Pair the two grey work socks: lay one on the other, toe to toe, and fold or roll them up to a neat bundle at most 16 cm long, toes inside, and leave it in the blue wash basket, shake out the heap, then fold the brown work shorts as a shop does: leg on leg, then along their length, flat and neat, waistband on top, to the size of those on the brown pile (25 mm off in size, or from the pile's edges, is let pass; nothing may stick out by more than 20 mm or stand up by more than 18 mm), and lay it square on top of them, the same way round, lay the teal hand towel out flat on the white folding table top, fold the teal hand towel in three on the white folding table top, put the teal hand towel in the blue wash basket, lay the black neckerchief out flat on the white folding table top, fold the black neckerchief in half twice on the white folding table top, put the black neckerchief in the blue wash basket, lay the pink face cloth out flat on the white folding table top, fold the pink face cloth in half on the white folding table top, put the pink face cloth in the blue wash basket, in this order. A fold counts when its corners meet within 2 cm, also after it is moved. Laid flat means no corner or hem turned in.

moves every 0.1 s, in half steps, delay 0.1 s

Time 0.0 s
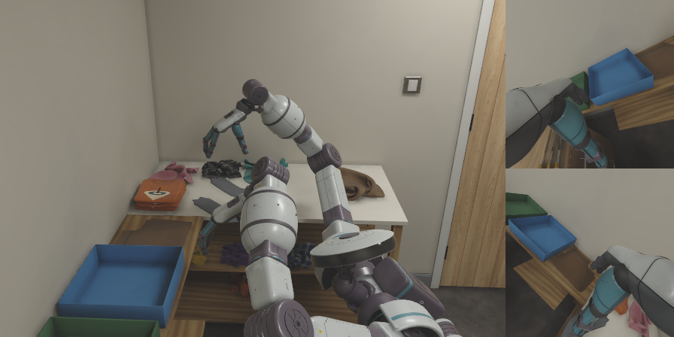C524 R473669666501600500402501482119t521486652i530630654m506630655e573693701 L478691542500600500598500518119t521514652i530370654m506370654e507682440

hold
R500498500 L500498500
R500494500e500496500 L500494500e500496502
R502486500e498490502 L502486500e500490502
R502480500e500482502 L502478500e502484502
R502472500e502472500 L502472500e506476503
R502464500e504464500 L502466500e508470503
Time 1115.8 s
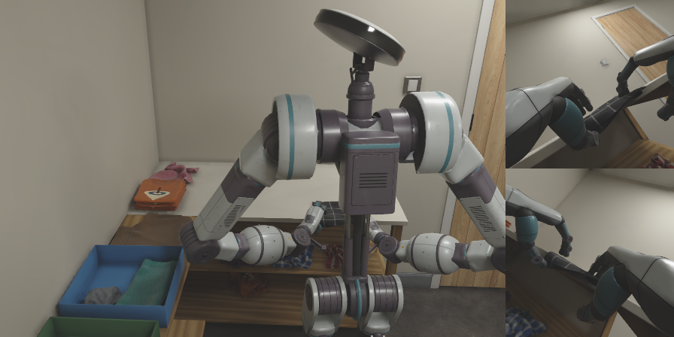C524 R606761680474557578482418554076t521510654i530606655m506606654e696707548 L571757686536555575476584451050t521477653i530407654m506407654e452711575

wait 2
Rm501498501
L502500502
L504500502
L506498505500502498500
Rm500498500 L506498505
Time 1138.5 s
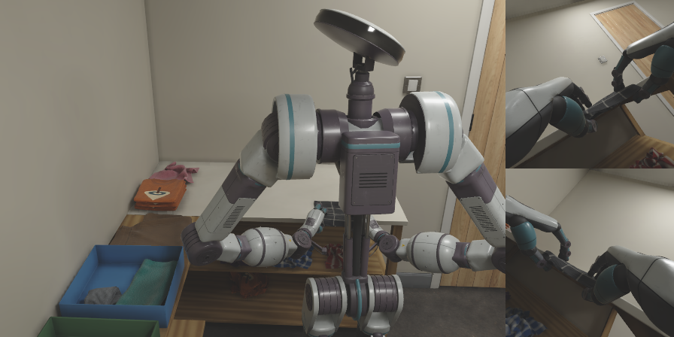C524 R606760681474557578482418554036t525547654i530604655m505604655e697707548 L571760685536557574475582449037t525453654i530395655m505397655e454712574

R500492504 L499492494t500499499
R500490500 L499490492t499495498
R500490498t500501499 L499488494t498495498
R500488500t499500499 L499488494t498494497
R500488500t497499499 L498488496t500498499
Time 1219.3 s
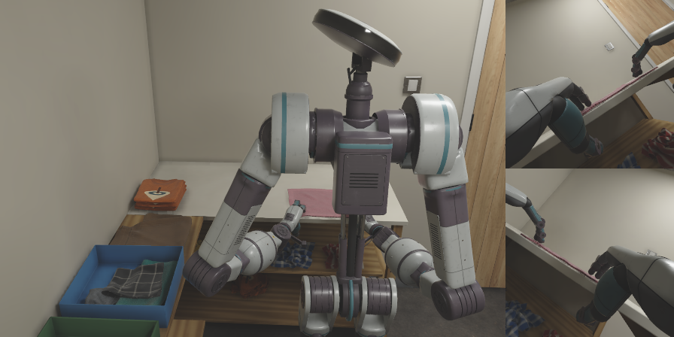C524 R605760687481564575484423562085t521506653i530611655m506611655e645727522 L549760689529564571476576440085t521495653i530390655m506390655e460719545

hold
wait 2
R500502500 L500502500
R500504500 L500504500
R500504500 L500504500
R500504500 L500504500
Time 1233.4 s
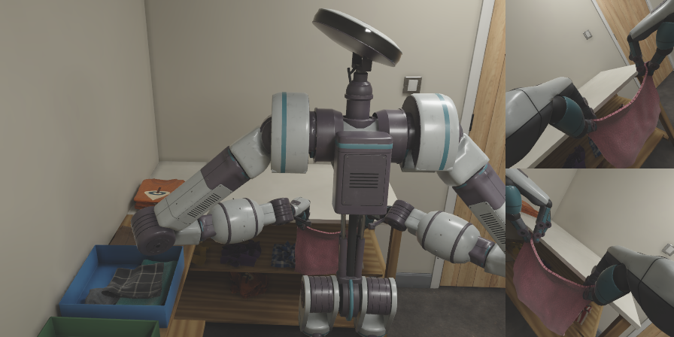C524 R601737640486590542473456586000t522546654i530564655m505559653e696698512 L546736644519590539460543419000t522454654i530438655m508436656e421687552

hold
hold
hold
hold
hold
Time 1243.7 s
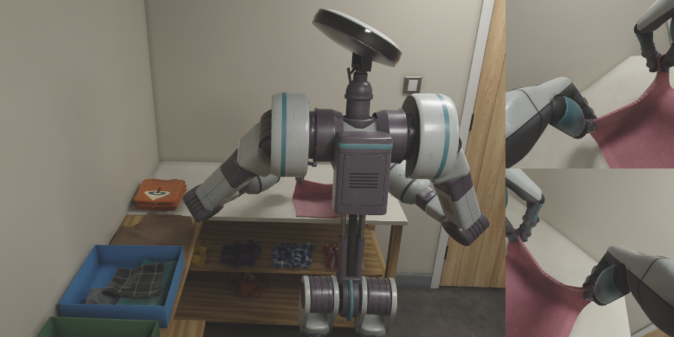C524 R607726724495595532487468594000t521547654i530564655m505559653e679710591 L552726727509595530476532408000t523454654i530438655m507438655e451698613

R502510460514496501500 L496508453516502495500
R500510460516496501500 L498510454516502495500
R500516460516496503500 L498516454516502495500e479516442
R500522460516496503500 L496520455516502495500e481516440
R499524462518498504500 L496522457516502495500e488520435
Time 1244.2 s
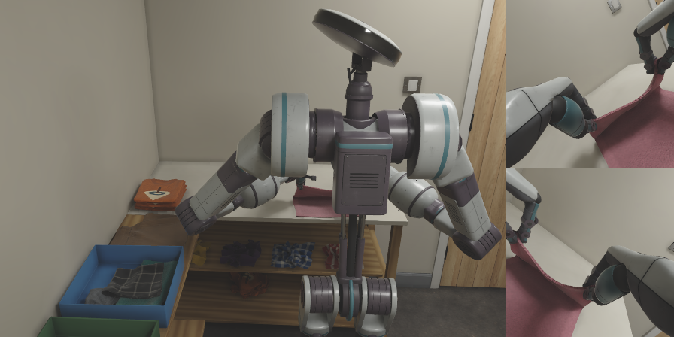C524 R607729714492589544484455588000t521547654i530564655m505559653e682713575 L552729716513589544476545414000t523454654i530439655m507438655e446702598

R499524464518498502500 L498522458516502495500e496524433
R499524466518496502500 L497524462516502495500e500524432
R501524468516496503500 L497526464516502495500e504526430
R500526472518498504500 L499526470516502495500e510528429
R500530474518498504500 L499528470516502495500
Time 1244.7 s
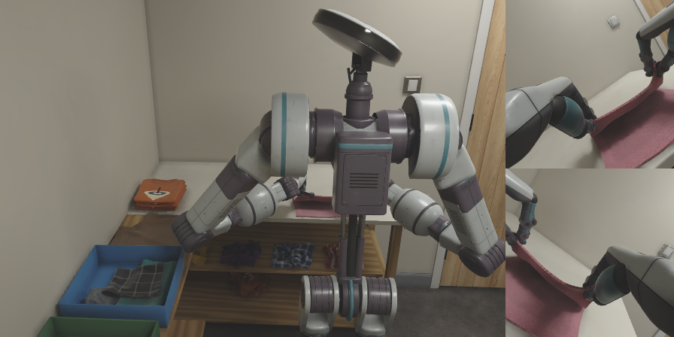C524 R607735706488581557484442580000t521547654i530564655m505559653e679718557 L551735706517582555476558422000t523454654i530439655m507438655e446708581

R500532474518498504500 L497530472519502494500
R500532476518498504500 L498532472519502494500
R500532480516498503500 L498532476516502495500
R499528484514498503500 L500526480514502497500
R501524488510500503500 L497524486510502497500
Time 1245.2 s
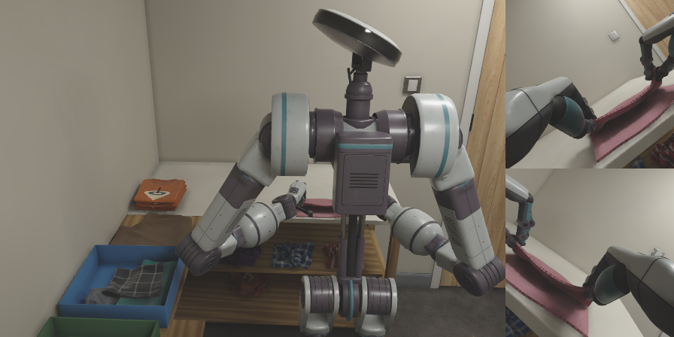C524 R607742701484572568484430570000t521547654i530564655m505559653e668723542 L551742700522572566477569432000t523454654i530439655m507438655e454716562

R501518492506500503500 L499518492506500497500
R500508498504500500500 L498508496504500498500
hold
L500502500
hold
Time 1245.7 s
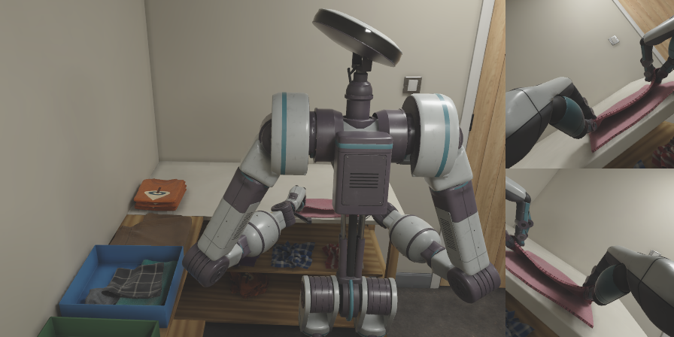C524 R607744700483569570485428568000t521547654i530564655m505559653e664724539 L551744699524569568478572434000t523454654i530439655m507438655e459719556

hold
R500500498
hold
R500502498502500500500 L498502500502500500500
R500504498 L498504498
R500506496506502501500 L499506494506500499500
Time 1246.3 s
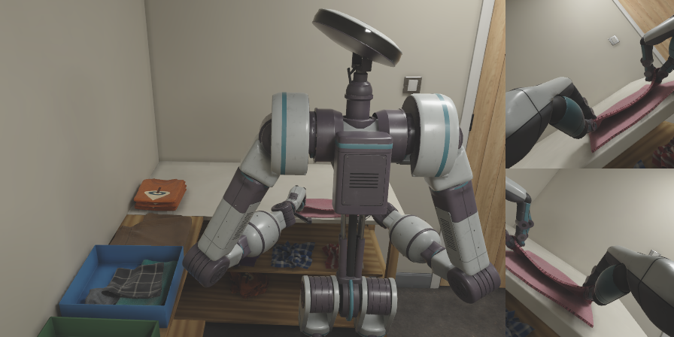C524 R607744700483569571485427567000t521547654i530564655m505559653e662725538 L551744699523569568478572435000t523454654i530439655m507438655e460719555

R501506494508502501500 L499506494508500497500
R499510492510502503500 L499510492510498495500
R501510490512502503500 L497510492512498495500
R501512490512502503500 L499514490510500497500
R503510492510502501500 L497514492510500499500
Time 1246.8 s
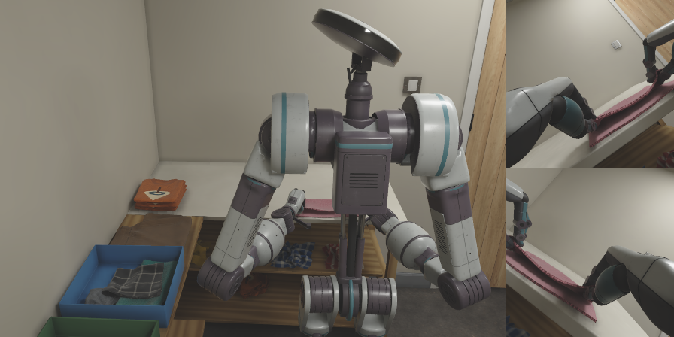C524 R607746698483563576487422561000t521547654i530564655m505559653e650728531 L551746697525563574480578440000t523454654i530439655m507438655e479726539

R501510494506502501500 L497512494508498499500
R500508496506500501500 L497512494
R500504498504500500500 L498504498e556504481
Le529502493
Le516502495
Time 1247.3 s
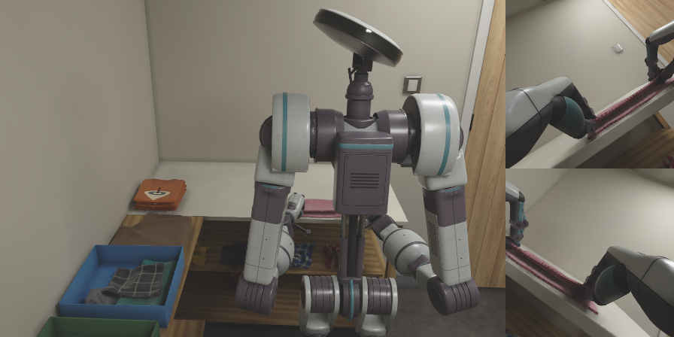C524 R607748697483558579488419557000t521547654i530564655m505559653e644729529 L551748696526559576481581444000t523454654i530439655m507438655e501729531

Le502500500
Le500500500
R500498500 Le502500500
Le502500498
Le504500500
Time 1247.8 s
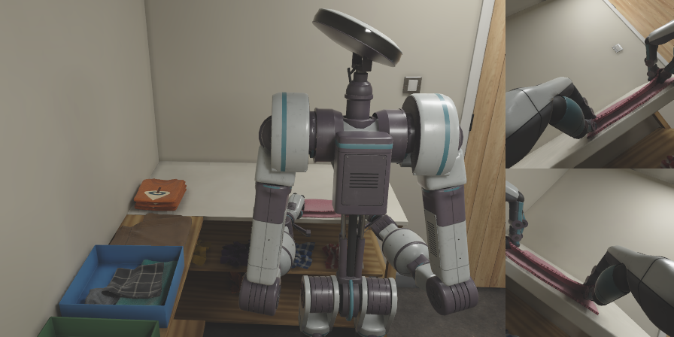C524 R607748697483559579488419557000t521547654i530564655m505559653e644729529 L551748696526559576481581444000t523454654i530439655m507438655e501729531

Le502500500
L500500500e504500498
L500500500
R500498502t504528488i498482492m502497497 L500498500t502473489i499515493m499506495
R500496504t502508496i499500498m501510500 L502498500502502500500t500493496i500495500m498492499
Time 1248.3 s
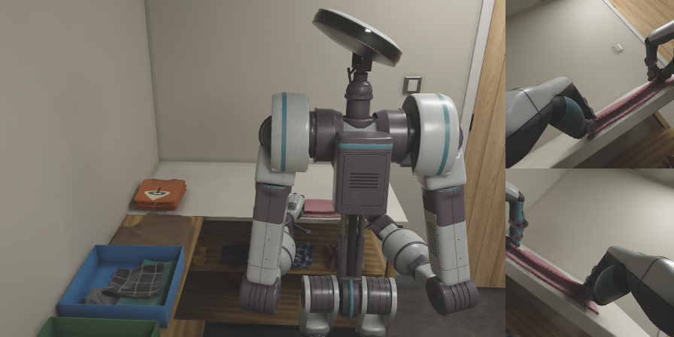C524 R607748697483559579488419557000t521547654i530564655m505559653e644729529 L551748696526559576481581444000t523454654i530439655m507438655e501729531

R500494504t501489499i500515500m500515501 L504494502t499510499i499482500m499483500
R500494504t501484500i501518500m500521502 L504494504t499515500i499481501m500486500
R500494504t500481500i501518499m501519501 L501492506t500518501i499481499m500482500
R499494506t500492500i500508499m501510500 L502494504t500509501i500491499m500491500
R500494504t500496500i500501499m500502500 L502496502t500507501i500498500m500496501
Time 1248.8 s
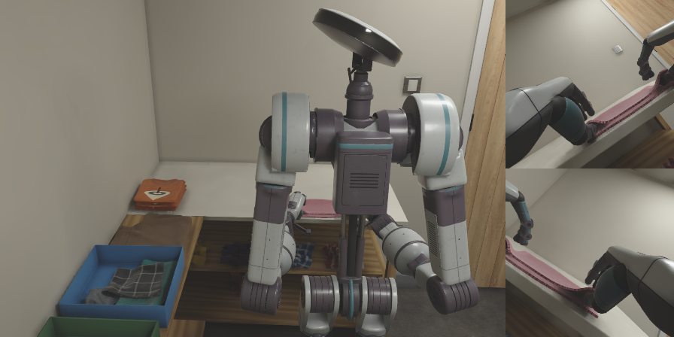C524 R607746698483559579488419557030t521534653i530584655m506584654e644729530 L551746697526558577481581445028t522465652i530416655m506417654e499729532

R500494504t500498501i500498500 L502496504i500502500
R499494506 L502494504t500506501i500502500
R499494506 L502494504t500505501
R498496500 L500494502
R499498494t500501500 L500496498
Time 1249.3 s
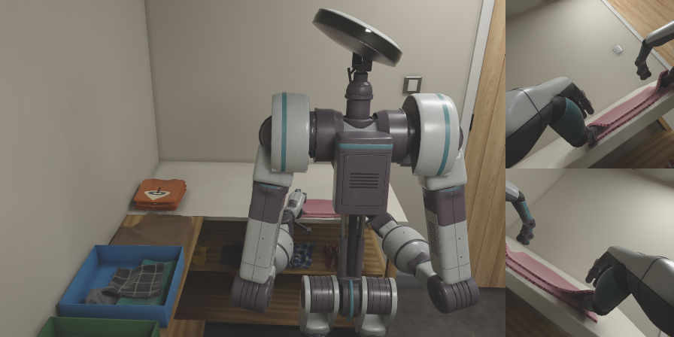C524 R607745699483559579488419557032t521531653i530583654m506583654e645729531 L552745698526559577481581445032t521469653i530417654m506416655e493729534

R499500488498500500500t500502500 L499498492
R502498482 L499500486t499501500
R502498478 L499500484498500500500t499500500
R500500476498500500500 L498500482
R498500476 L494500481t500499500
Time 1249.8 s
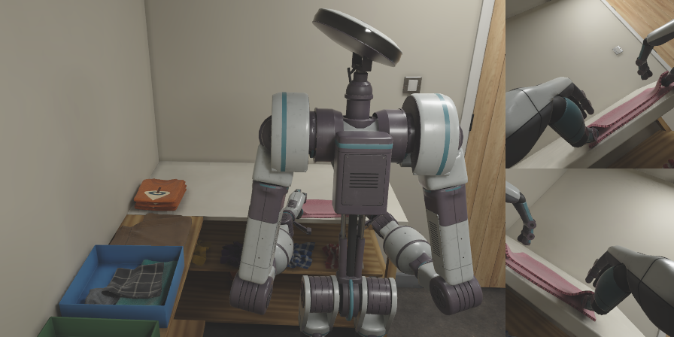C524 R607745695483560579488420558030t521533653i530583654m506583654e647728527 L552745695526559576480580444033t521470653i530417654m506416655e490727532

R498500474498500500500 L496500480498500500500t500498500
R501502470498500500500 L498498480
R500498472498500500500 L496498480498500502500t500499500
R500498474498500500500 L498500478
R500500474498500500500 L496498480498500502500
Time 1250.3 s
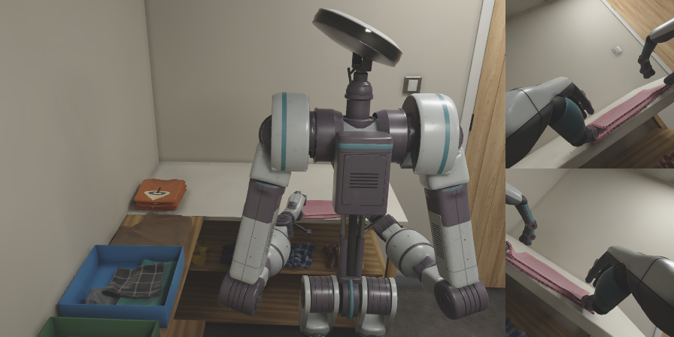C524 R607744688483561577487421560030t521533653i530583654m506583654e648726520 L550745689526561575480579443031t521468653i530417654m506416655e483725529

R500500472498500500500 L498502478
R500500472498500500500 L498500480498500500500
R500502474 L498500482498500500500
R500500478498500500500 L497498484
R500500482 L495500488
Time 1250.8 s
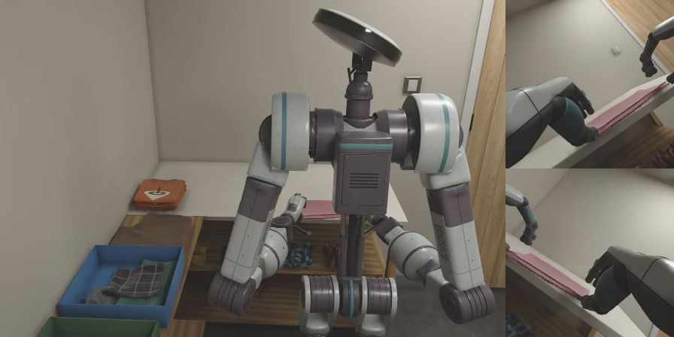C524 R607744681484562576487422561030t521533653i530583654m506583654e648724514 L550745684525562574480578441031t521468653i530417654m506416655e479723526

R501500488 L499500490498500500500
R501500494
hold
L500502500
hold
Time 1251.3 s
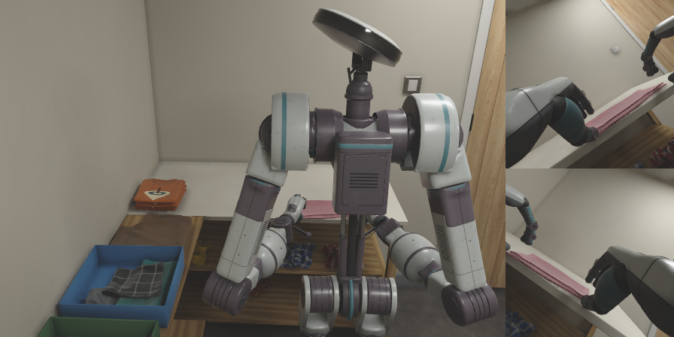C524 R607745679484563576487422562030t521533653i530583654m506583654e648723512 L549745683525563574480578441031t521468653i530417654m506416655e477722525

Rt500499500i500501500m500501500 Lt500501500i500499500m500499500
R500498502t500495500i500505500m500505500 L502498502t500504500i500496500m500496500
R500498504498500498500t500492500i500508500m500508500 L502500504498500502500t500508500i500492500m500492500
R499500506t500490500i500510500m500510500 L502502504t500510500i500490500m500490500
R499502506t500489500i500511500m500511500 L500506504t500511500i500489500m500489500
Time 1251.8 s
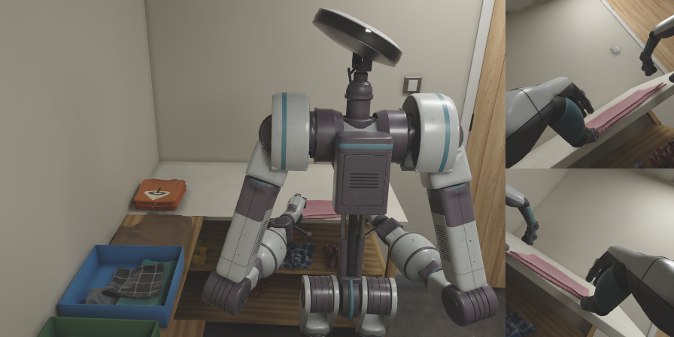C524 R607744679484564576487423562042t521527653i530589654m506589654e649723513 L549745683525563573479577440042t521473653i530411654m506411655e473721528

R498504504t500489500i500511500m500511500 L502510502500502500500t500511500i500489500m500489500
R500502504t500488500i500511500m500511500 L502508502t500511500i500489500m500489500
R502504504500498500500t500488500i500511500m500511500 L502510504t501511500i500489500m500489500
R501506506t500490500i500509500m500509500 L500510504t501510500i500491500m500491500
R500508504 L500512504500502500500
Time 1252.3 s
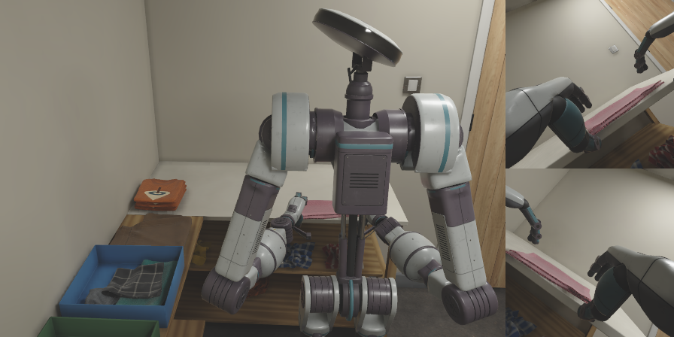C524 R607745680484564575486423562077t521509654i530607654m506607654e650724515 L550747684525563573479577440077t521490654i530393655m506393655e477723527

R500508504 L502512502
R500506504500498500500 L500512504
R501506506 L500512504
R501506506 L502512504500502500500
R499508506 L502512502
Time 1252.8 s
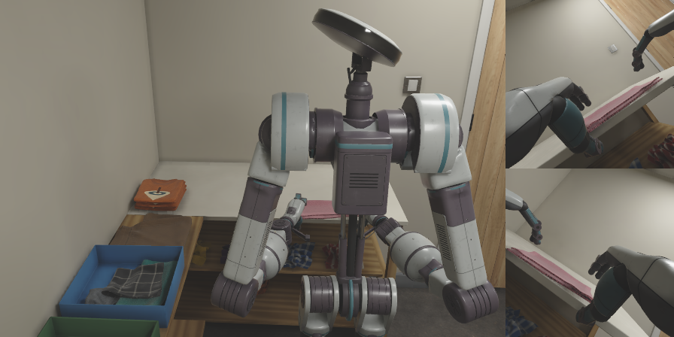C524 R607747682483564575485423562085t521505653i530610654m506611654e651724516 L550750685527563573478577441085t522495654i530390655m506389655e485724525

R499508506 L500512502
R499508506500498500500 L500514502
R501506506 L500514504498502500500
R501506506 L502512504
R499508506 L500512504e533506495
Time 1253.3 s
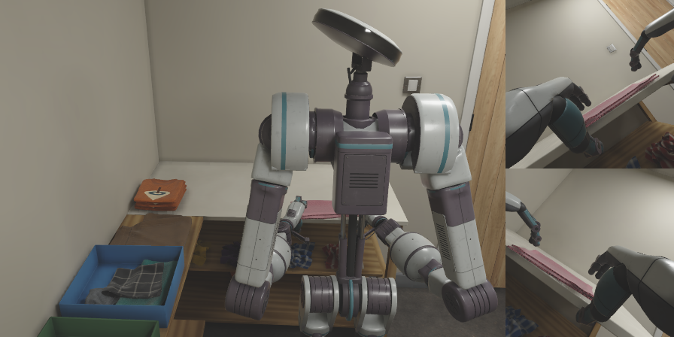C524 R607749683482564575485423562085t521505653i530610654m506611654e651724518 L550753686528564572477577441085t522495654i530390655m506389655e490726525

R499508506500498500500 L500514500e553506487
R502510504 L500514498e543504490
R504508504 L500510500502502500500e531502495
R500512500 L498518498500502500500e522502496
R500506502 L498512500e520502498
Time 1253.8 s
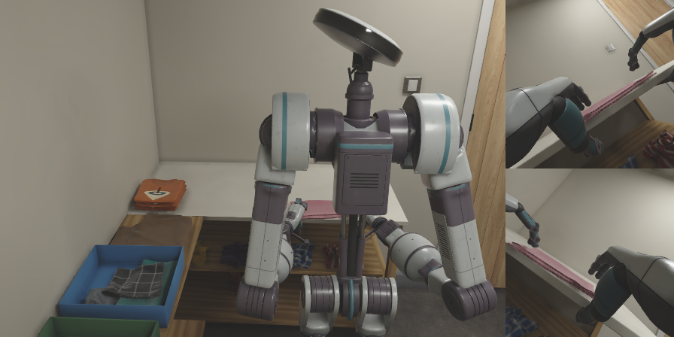C524 R607751684482564575484423562085t521505653i530610654m506611654e651725519 L550757686528563572476577441085t522495654i530389655m506389655e501727522

R500506502498500500500 L498512500e506502501
R502506504 L502508500498500502500e494502503
R502506502 L502506500e492500505
L500500502
hold
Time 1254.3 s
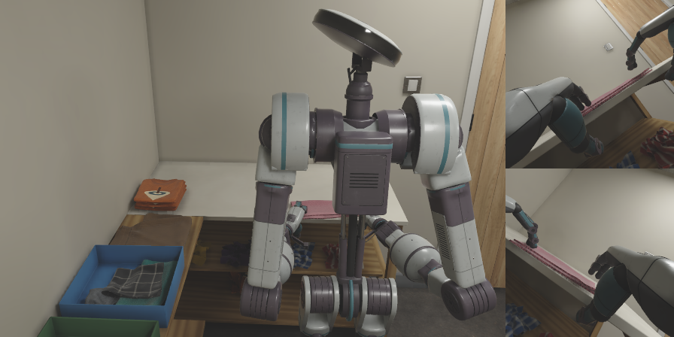C524 R607753685482564575484423562085t521505653i530610654m506611654e651725520 L550759686528564571476577441085t522495654i530389655m506389655e501727523

hold
hold
hold
hold
L500498502
hold
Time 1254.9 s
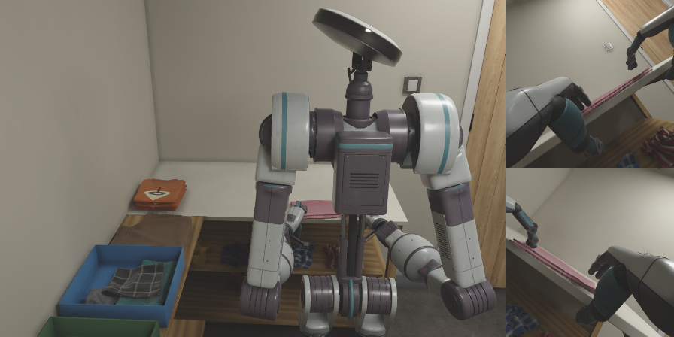C524 R607753685482564574484423562085t521505653i530610654m506611654e651725520 L550759686528564571476577440085t522495654i530389655m506389655e500727523

hold
hold
hold
L500502500
L500504500
L500506500
